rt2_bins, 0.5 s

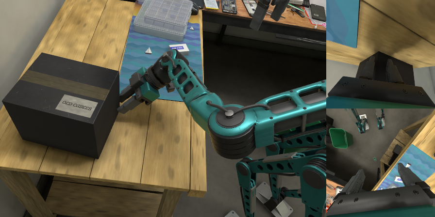R 404 64 247, 0 0 -100, 0 100 0, 94. L 506 517 40, 29 63 -72, -91 42 0, 34. Camera 60 803 680, 44 -46 -77, -62 -78 11

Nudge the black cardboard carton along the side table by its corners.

0 128 128 128 128 128 128 0 111 106 133 127 128 128 53
